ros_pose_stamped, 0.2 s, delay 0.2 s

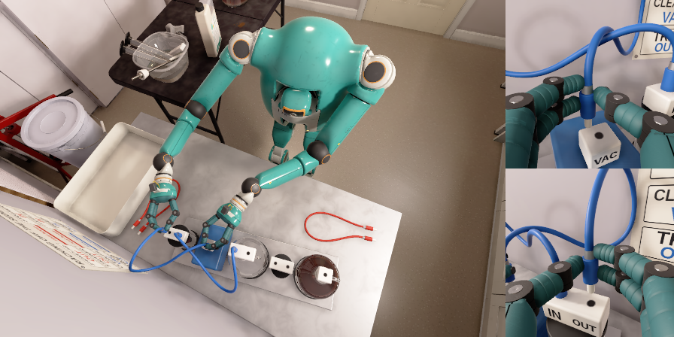R 731 -257 224, 87 49 -4, 49 -87 2, 8, tips 0 -13 145, 12 11 146, -12 13 147. L 721 -109 184, 96 -29 -5, -29 -95 -4, 8, tips 0 12 146, 12 -13 147, -12 -15 147. Base. Camera 746 148 1006, -35 -24 -90, -37 92 -10
right_pose: {position: {x: 0.7314, y: -0.2567, z: 0.2240}, orientation: {x: -0.696, y: -0.188, z: -0.672, w: 0.168}}
right_gripper: {position: 0.0083}
right_thumb: {thumb_x: 0.0000, thumb_y: -0.0131, thumb_z: 0.1451}
right_index: {index_x: 0.0115, index_y: 0.0112, index_z: 0.1464}
right_middle: {middle_x: -0.0115, middle_y: 0.0133, middle_z: 0.1466}
left_pose: {position: {x: 0.7212, y: -0.1091, z: 0.1838}, orientation: {x: 0.713, y: -0.123, z: 0.685, w: 0.087}}
left_gripper: {position: 0.0081}
left_thumb: {thumb_x: 0.0000, thumb_y: 0.0116, thumb_z: 0.1459}
left_index: {index_x: 0.0115, index_y: -0.0127, index_z: 0.1466}
left_middle: {middle_x: -0.0115, middle_y: -0.0145, middle_z: 0.1470}
base: {forward: 0.0000, left: 0.0000, turn_left: 0.000}

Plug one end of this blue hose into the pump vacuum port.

right_pose: {position: {x: 0.7313, y: -0.2568, z: 0.2243}, orientation: {x: -0.696, y: -0.188, z: -0.672, w: 0.168}}
right_gripper: {position: 0.0000}
right_thumb: {thumb_x: 0.0000, thumb_y: 0.0079, thumb_z: 0.1347}
right_index: {index_x: 0.0115, index_y: -0.0041, index_z: 0.1391}
right_middle: {middle_x: -0.0115, middle_y: -0.0036, middle_z: 0.1397}
left_pose: {position: {x: 0.7204, y: -0.1108, z: 0.1840}, orientation: {x: 0.712, y: -0.125, z: 0.686, w: 0.085}}
left_gripper: {position: 0.0000}
left_thumb: {thumb_x: 0.0000, thumb_y: -0.0107, thumb_z: 0.1343}
left_index: {index_x: 0.0115, index_y: 0.0053, index_z: 0.1388}
left_middle: {middle_x: -0.0115, middle_y: 0.0038, middle_z: 0.1392}
